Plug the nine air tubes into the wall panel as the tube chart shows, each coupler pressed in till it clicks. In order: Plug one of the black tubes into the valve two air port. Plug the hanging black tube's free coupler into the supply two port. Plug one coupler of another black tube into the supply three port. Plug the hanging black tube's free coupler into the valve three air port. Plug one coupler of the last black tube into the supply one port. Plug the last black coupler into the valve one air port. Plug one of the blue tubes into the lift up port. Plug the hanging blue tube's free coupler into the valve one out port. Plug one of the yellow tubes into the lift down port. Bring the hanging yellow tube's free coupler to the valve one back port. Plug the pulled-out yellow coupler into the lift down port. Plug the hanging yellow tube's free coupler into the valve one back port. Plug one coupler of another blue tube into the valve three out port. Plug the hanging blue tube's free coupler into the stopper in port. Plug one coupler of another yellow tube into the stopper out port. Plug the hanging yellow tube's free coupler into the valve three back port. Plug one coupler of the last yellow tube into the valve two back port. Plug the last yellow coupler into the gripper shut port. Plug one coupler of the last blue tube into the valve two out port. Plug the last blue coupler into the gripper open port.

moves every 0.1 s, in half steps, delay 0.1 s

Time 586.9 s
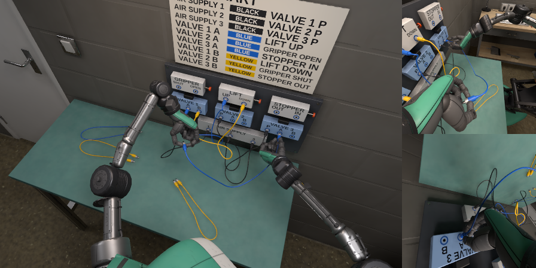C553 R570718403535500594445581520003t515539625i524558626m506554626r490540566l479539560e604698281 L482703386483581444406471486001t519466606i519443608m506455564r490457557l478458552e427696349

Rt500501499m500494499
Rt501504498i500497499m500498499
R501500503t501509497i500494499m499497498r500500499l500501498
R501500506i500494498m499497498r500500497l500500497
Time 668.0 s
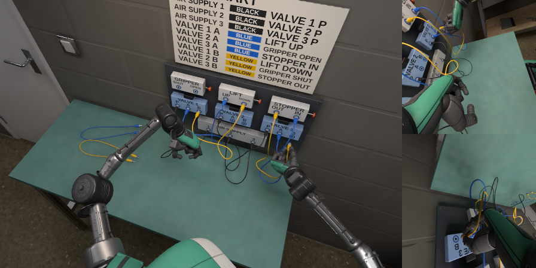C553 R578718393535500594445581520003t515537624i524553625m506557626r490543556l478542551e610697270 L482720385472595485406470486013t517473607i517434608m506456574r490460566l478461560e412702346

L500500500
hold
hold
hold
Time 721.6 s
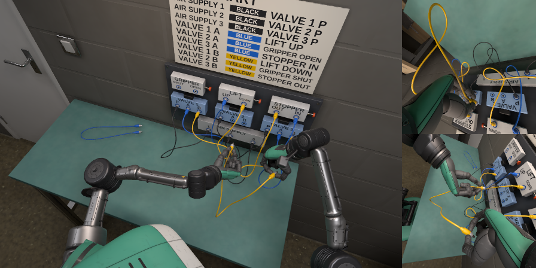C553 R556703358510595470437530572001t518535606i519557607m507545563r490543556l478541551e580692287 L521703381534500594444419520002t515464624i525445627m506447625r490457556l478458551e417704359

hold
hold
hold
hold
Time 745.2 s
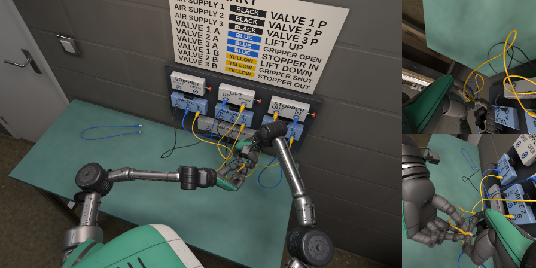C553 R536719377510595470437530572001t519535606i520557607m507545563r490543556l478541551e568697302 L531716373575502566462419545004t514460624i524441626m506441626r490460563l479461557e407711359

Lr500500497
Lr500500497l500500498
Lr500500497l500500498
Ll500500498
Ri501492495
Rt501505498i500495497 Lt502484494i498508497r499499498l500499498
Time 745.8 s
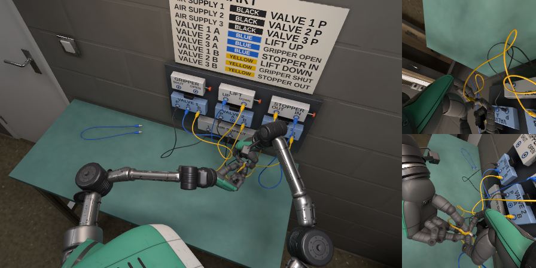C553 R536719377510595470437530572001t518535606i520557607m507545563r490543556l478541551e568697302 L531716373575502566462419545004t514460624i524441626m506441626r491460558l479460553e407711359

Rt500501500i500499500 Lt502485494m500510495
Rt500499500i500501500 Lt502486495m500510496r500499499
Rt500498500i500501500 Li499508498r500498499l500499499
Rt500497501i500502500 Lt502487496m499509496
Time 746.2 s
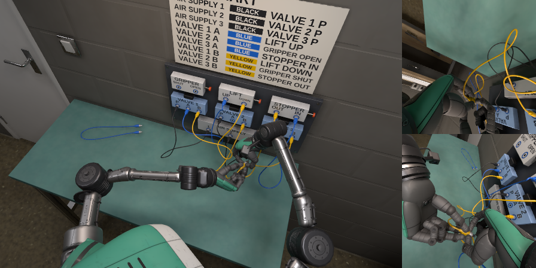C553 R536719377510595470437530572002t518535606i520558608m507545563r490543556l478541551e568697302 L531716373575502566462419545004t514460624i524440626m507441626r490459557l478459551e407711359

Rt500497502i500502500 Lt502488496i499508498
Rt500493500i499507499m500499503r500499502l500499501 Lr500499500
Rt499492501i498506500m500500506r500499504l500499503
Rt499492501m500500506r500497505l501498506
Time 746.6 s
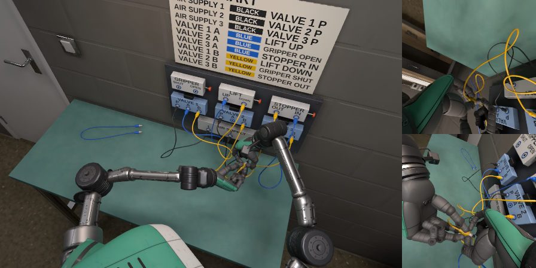C553 R536719378510595470437530572005t518533606i519560608m507545563r490543556l478541551e568697302 L531716373575502566462419545004t514460624i524440626m506441627r490458556l478458550e407711359

Rt499494501m499500506r500499506l500500504
Rt499496502m499499505l500500502
R502498501i500501500m500499504r500501503l500500502
R506490509t500503500m500500502r500500502 L491498503499498502500t501491497i498506498m500506498
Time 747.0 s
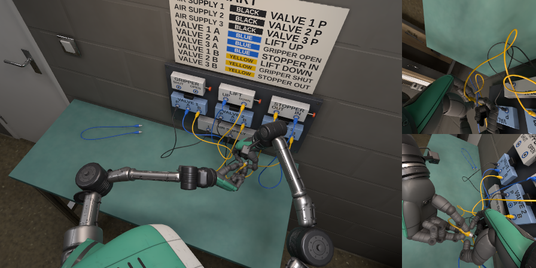C553 R536719377510595470437530572017t517523606i518566608m506544572r490540563l478540556e568697302 L531715373575502566462419545003t515460624i524441626m506443626r490457556l478458550e407711359

R515476521t501504499m500500501r500500502 L467488517500494500500
R534468525l500500502 L444478530500490500500
R565470507t500502500 L426474540500486500500i499506498l500500501
R578486479l501500501 L419470543500482500500
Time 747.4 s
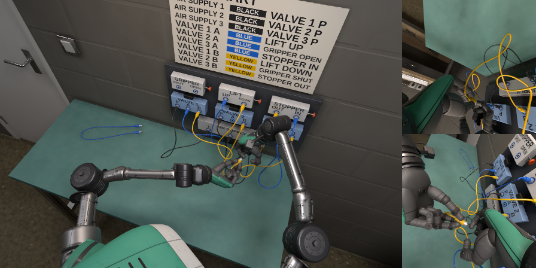C553 R540715381510595470437530572014t517526606i518567608m506544574r490540565l478540558e565694304 L525713376572502569461419544003t514460624i524440626m506443626r490457556l478458550e402710358

R558504452503500499500e555510452 L418468545500482500500e435482482
R531518434 L420468546501482498500t502489496i498507498m500506497
R520522425 L417468546501482498500t502488496m500507497
R516522427501500498500 L416468548500482500500t501489496m500506497
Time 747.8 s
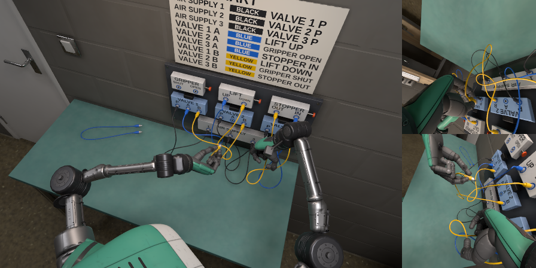C553 R553716373511595471437529572013t517527607i518567608m506544574r490541566l479540559e574696296 L507707387563502578455419538003t515460624i524441626m506444626r490457556l478458551e388708354

R518522433 L416468548502482501500t501491497i499506498m500505498
R513518447 L417470546502482501500
R507508471 L417470546500482500500
L416468548501482498500
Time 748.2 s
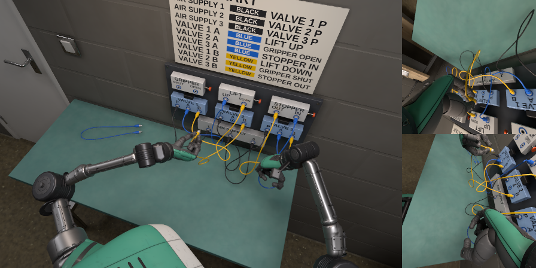C553 R556720359512595472437529572013t517527607i518567608m506544574r490541566l479540559e584701283 L489700397552501585451419531003t515461625i524441626m507444626r490457556l478458551e377706349

L416468548501482498500e462486470
L421470551500482500500
L430472559500484500500
L452478569502488501500
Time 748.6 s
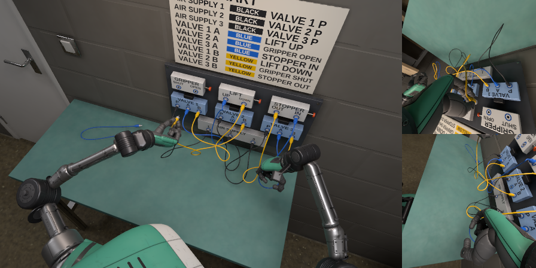C553 R556720358512595472437529572013t517527607i518567608m506544574r490541566l479540559e584701282 L471694408541500591446419524003t515461625i525441626m507444626r490457556l478458551e369704343

L489486583502492501500
L518496586
L525502569t501489496i498507498m499506497
L518500543t501487496
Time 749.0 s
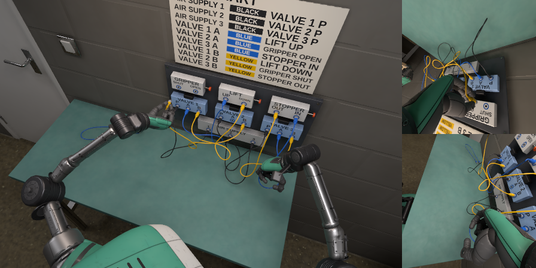C553 R556720358512595471437529572013t517527607i518567608m506544574r490541566l479540559e584701282 L467691425535500594445419521003t515461625i525441626m507444626r490457556l478458551e374704346

L509498523m499507497
L503498509t501489496m500506497
R498500499 Lt501491497i499506498m500505498
hold
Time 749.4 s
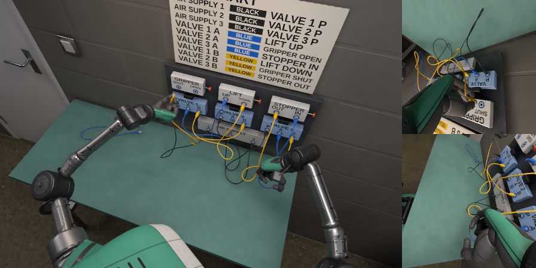C553 R556720358511595471437529572013t517527607i518567608m506544574r490541566l479540559e584701282 L469691431535500594445419521003t515460625i524440626m506444626r490457556l478458551e379704349

Lt501490497
hold
L500498500
hold
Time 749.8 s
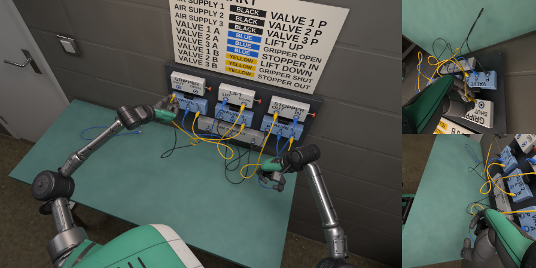C553 R556720358511595471437529572013t517527607i518567608m506544574r490541566l479540559e584701282 L469691431535500594445419521003t515461625i524441626m506444626r490457556l478458551e379704349

hold
hold
hold
hold
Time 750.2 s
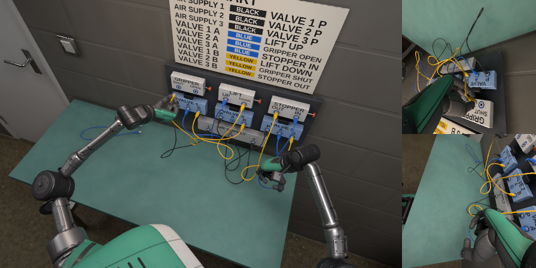C553 R556720358511595471437529572013t517527607i518567608m506544574r490541566l479540559e584701282 L469691432535500594445419521003t515460625i524441626m506444626r490457556l478458551e379704350

hold
hold
hold
hold
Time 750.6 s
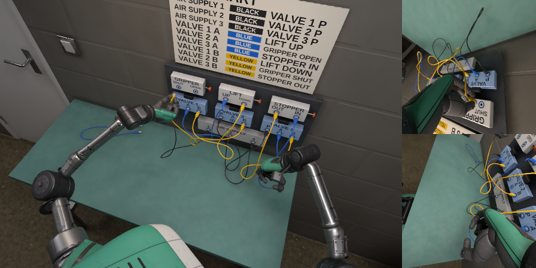C553 R556720358511595471437529572013t517527607i518567608m506544574r490541566l479540559e584701282 L469691432535500594445419521003t515460625i524441626m506444626r490457556l478458551e379704350

hold
hold
L503496521494500501500
L505494539491502503500t501487495i498507497m500506497
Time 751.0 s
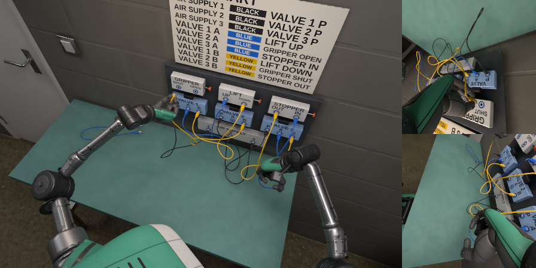C553 R556720358511595471437529572013t517527607i518567608m506544574r490541566l479540559e584701282 L469691432535500594445419521003t515460625i524441626m506444626r490457556l478458551e379704350

L509496534493502503500i498508497
L510500518497500501500t501486495
L509500508
L508500505
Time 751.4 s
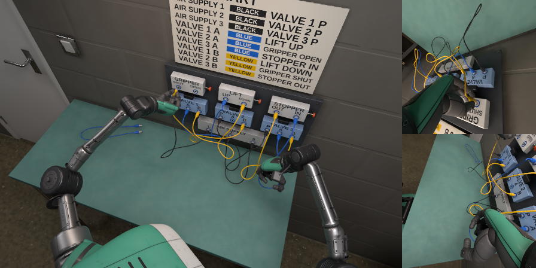C553 R556720358511595471437529572013t517527607i518567608m506544574r490541566l479540559e584701282 L471690438536505593446419525002t515460624i524440626m506444626r490457556l478458551e385703353

L505500508
L503500509
L502500508
Lt501485495m500507497e500492500
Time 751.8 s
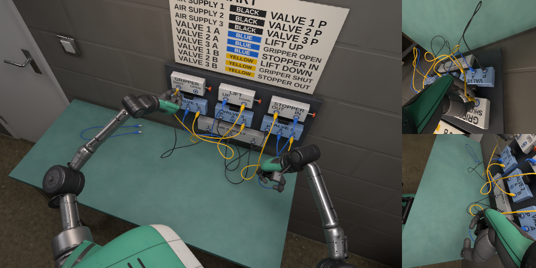C553 R556720358511595472437529572013t517527607i518567608m506544574r490541566l479540559e584701282 L472690440536505593446419525002t515460624i524440626m506444625r490457556l478458551e387702353

Lt502483494i498510497m500508496
Lt502482493m500509496
hold
Lm499509496
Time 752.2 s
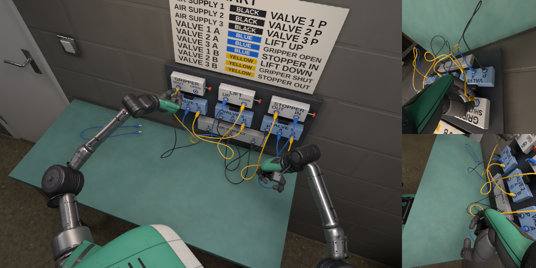C553 R556720358511595472437529572013t517527607i518567608m506544574r490541566l479540559e584701282 L473690440536505593446419525002t515460624i525440626m507444625r490457556l478458551e387702353

hold
hold
L499500502t501485494i498510497m500507496
L498500499t500495497i498505498m500499499r500501504l500501501
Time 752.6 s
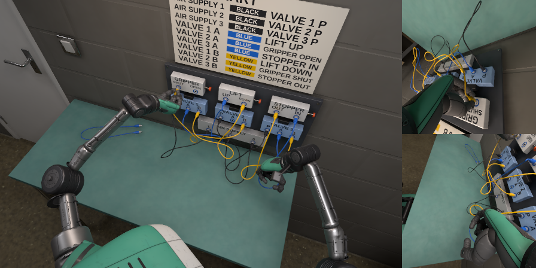C553 R556720358511595472437529572013t517527607i518567608m506544574r490541566l479540559e584701282 L472690440536505593446419525000t515459624i525440626m506447624r490457556l478458551e387702353

L498500496503500499500t500506500i499500499m500492501r500503508l500501504
L497502493506500499500t500510501i499499499m500490502r500502505l501502505
L496502488506498499500t500510501i499499499m501490502
L494500487504498498500t500506500m501493501r500500502
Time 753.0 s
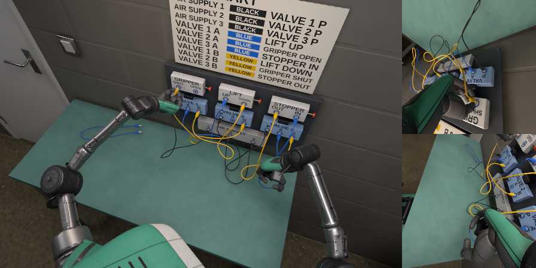C553 R556720358511595471437529572013t517527607i518567608m506544574r490541566l479540559e584701282 L472691439536502593446419523011t515465624i524438626m506440625r490460562l478460556e385702353

L498500492504500498500t500502500i499500500m500498500l500500502
L499500497m500501500
Lr500500502l500500502
Lt500499500
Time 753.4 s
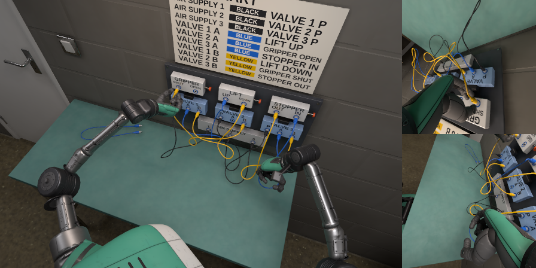C553 R556720358511595471437529572013t517527607i518567608m506544574r490541566l479540559e584701282 L472691438535500594445419521017t515469624i523438625m506437625r490460564l478460558e383703352

hold
Ll501500501
Lt500497500i500503500m500504500
Lt500495500i500505500m500505500
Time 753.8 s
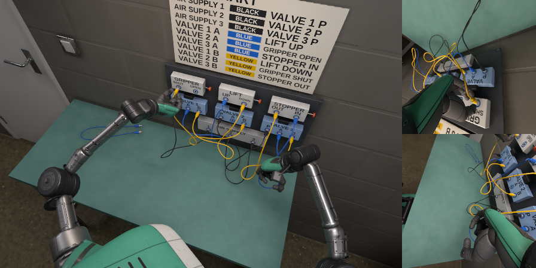C553 R556720358511595471437529572013t517527607i518567608m506544574r490541566l479540559e584701282 L472691438535500594445419521015t515468624i523438625m507438625r490460566l479460559e383703352

Li500505500m500505500
Lt500495500i500499500m500505500
Lt500496500i500498500m500505500
Lt500496500m500506500
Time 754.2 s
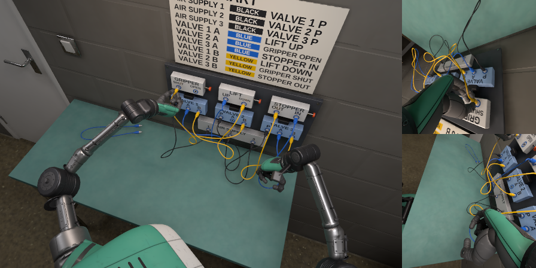C553 R556720358511595471437529572013t517527607i518567608m506544574r490541566l479540559e584701282 L472691438535500594445419521006t515463624i523441626m507444626r490460566l479460559e383703352

Lt499495500m500506500
Lt499495500m500506500
Lt500496499i500503499m500502499
Lt500492497i500506498m499504497r500500498l500500499
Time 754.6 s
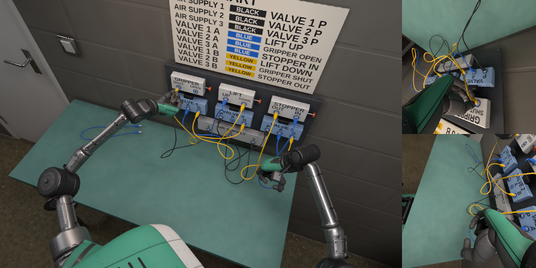C553 R556720358511595472437529572013t517527607i518567608m506544574r490541566l479540559e584701282 L471691438535500594445419521000t515460625i524439626m507450626r490460566l479460559e383703352

L501500503t500491496i499507498m499504497r500500497l500500497
L501500506t500492497i499506499
L501500506t500493498i499505499m500503499r500500497l500500498
Lt501492498r500500497l500500498
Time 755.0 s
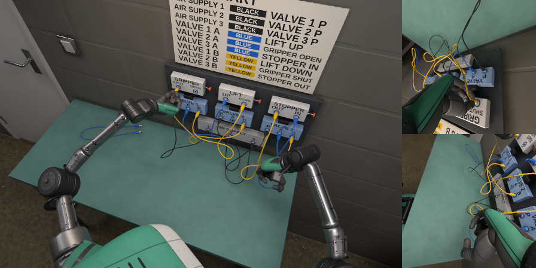C553 R556720358511595472437529572013t517527607i518567608m506544574r490541566l479540559e584701282 L471691438535500594445419521000t515459624i524441626m506451625r490460563l479460557e383703352

Ll500500498
Lm499504498r500499498l500499498
hold
hold
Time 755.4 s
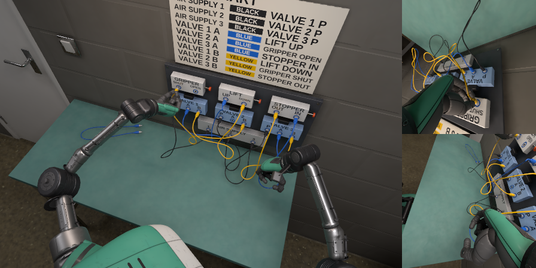C553 R556720358512595472437529572013t517527607i518567608m506544574r490541566l479540559e584701282 L471691438535500594445419521000t515459625i524441625m506451625r490459560l479460554e383703352

hold
L503498507m500503498
L502496508
L504496512
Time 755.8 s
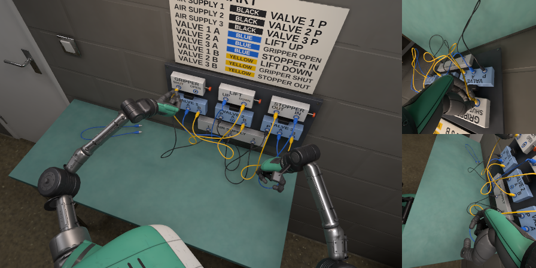C553 R556720358512595472437529572013t517527607i518567608m506544574r490541566l479540559e584701282 L471690438535500594445419521000t515459625i524441625m506451625r490459560l479459554e384703352

L506498516
L507500519
L507502522
hold
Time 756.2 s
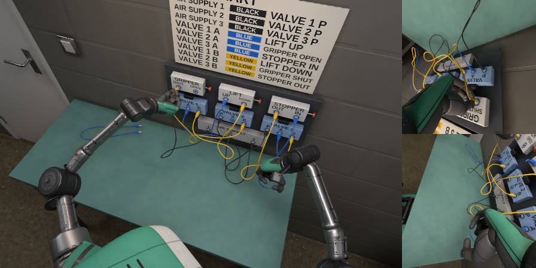C553 R556720357512595472437529572013t517527607i518567608m506544574r490541566l479540559e584701282 L471690439535501594445419521000t515459625i524442625m506451625r490459560l479459554e385703352

L509502520
hold
hold
L504502512
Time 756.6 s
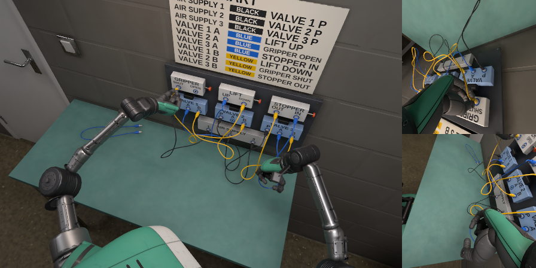C553 R556720357512595472437529572013t517527607i518567608m506544574r490541566l479540559e584701282 L472690439535501594445419521000t515459625i524442625m506451625r490459560l479459554e385703353

L502502504
L502502504
hold
hold
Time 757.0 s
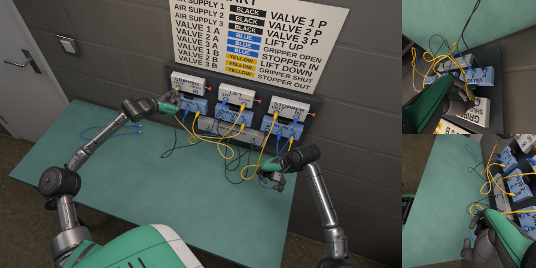C553 R556720358511595472437529572013t517527607i518567608m506544574r490541566l479540559e585701282 L472690438535500594445419521000t515459625i524442625m506451625r490459560l479459554e384703352

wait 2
L502500504
L503500502
L505500508
L506500513
L508500517
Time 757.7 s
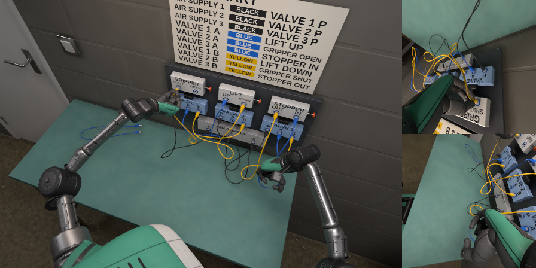C553 R556720358512595472437529572013t517527607i518567608m506544574r490541566l479540559e584701282 L472690438535500594445419521000t515459625i524442625m506451625r490459560l479459554e384703352

L507502522
L507502522
hold
hold
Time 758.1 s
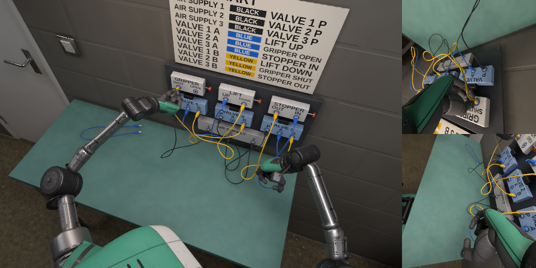C553 R556720357512595472437529572013t517527607i518567608m506544574r490541566l479540559e584701282 L472690439535500594445419521000t515459625i524442625m506451625r490459560l479459554e386703353

hold
L502502508
L499502502
L498502499
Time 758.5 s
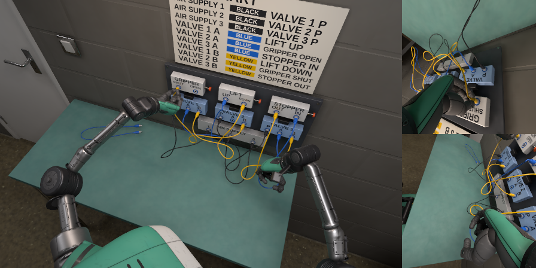C553 R556720357512595472437529572013t517527607i518567608m506544574r490541566l479540559e584701282 L472690439535500594445419521000t515458625i524442625m506451625r490459560l479459554e385703353

L498502499
L498500499
L498500499t501492497
hold
Lt501494498m500503499r499499499
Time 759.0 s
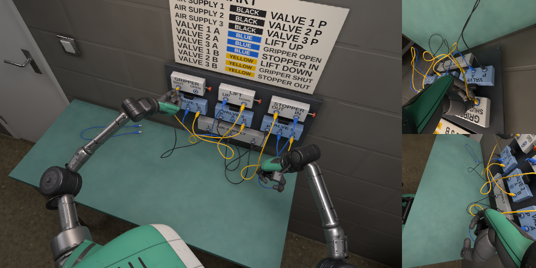C553 R556720358511595471437529572013t517527607i518567608m506544574r490541566l479540559e584701282 L472690439535500594445419521000t515458624i524442625m506451625r490459560l479459554e385703353

Ll500500499
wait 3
R488494497504510501500 Li499503499
R476490494512520500500 Lt501499499i500500499m500497500r500501502l501500501
R468486491516528501500 L498498496t500509500i500494500m500489500r500500502l500500503
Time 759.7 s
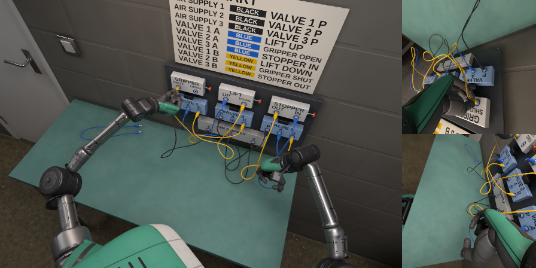C553 R555720358511595472439528574013t517527607i518567608m506544574r490541566l479540559e585701281 L472690439535500594445419521000t515459625i524442625m506451625r490458559l478459553e384703352

R463484490518532502500e515496467 L497500491t500516500i500490500m500484501r501503504l500500504
R460484488519532503500e514492464 L491500477i500490500m500484500r501502504
R460484488519532503500 L486498462i500494500
R460484488519534503500 L480496446i500498500r500499503l501502503
